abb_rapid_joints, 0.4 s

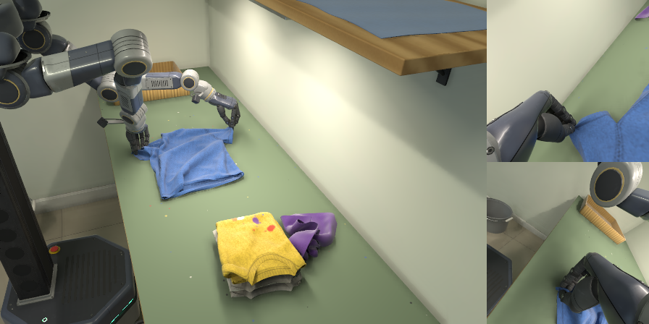R joints 3 98 -143 98 41 1 50, 343 52 795, 0 0 -100, -1 100 0, 2, tips 15 31 124, 21 47 125, 4 49 125, -13 47 121, -28 49 109. L joints 5 48 -28 49 24 -41 -6, 724 88 828, 23 -7 -97, -92 32 -24, 0, tips 14 -40 125, 22 -46 124, 4 -50 127, -12 -47 122, -27 -49 109. Torso joints 567. Base. Camera 370 -1225 1563, 24 79 -56, 96 -28 1
T_ROB_R: MoveAbsJ [3.2,98.2,-143.4,97.9,41.1,1.1,50.5], vmax, fine, tool0;
T_ROB_R: g_MoveTo 2.2;
T_ROB_R: Set_thumb [15.2,30.9,123.8];
T_ROB_R: Set_index [21.2,46.9,124.5];
T_ROB_R: Set_middle [3.9,49.5,124.8];
T_ROB_R: Set_ring [-12.5,47.4,121.4];
T_ROB_R: Set_little [-27.9,48.6,108.8];
T_ROB_L: MoveAbsJ [5.5,47.6,-28.3,48.7,24.4,-41.3,-5.7], vmax, fine, tool0;
T_ROB_L: g_MoveTo 0.0;
T_ROB_L: Set_thumb [13.8,-39.8,124.8];
T_ROB_L: Set_index [21.6,-46.4,124.3];
T_ROB_L: Set_middle [4.1,-50.3,127.4];
T_ROB_L: Set_ring [-12.5,-46.8,121.6];
T_ROB_L: Set_little [-27.4,-49.2,109.2];
Set_torso [566.8];
Set_base [0.0,0.0,0.0];

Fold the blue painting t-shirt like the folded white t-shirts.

T_ROB_R: MoveAbsJ [3.2,98.2,-143.2,98.0,41.2,1.0,50.5], vmax, fine, tool0;
T_ROB_R: g_MoveTo 0.0;
T_ROB_R: Set_thumb [16.3,45.5,120.4];
T_ROB_R: Set_index [19.8,39.7,121.8];
T_ROB_R: Set_middle [3.9,46.4,123.7];
T_ROB_R: Set_ring [-12.6,47.3,121.4];
T_ROB_R: Set_little [-27.7,48.4,108.7];
T_ROB_L: Set_thumb [16.8,-57.5,117.9];
T_ROB_L: Set_index [20.2,-39.6,121.1];
T_ROB_L: Set_middle [4.7,-41.9,123.2];
T_ROB_L: Set_ring [-12.4,-47.5,121.6];
T_ROB_L: Set_little [-28.0,-49.7,109.5];
Set_base [0.0,0.1,0.0];
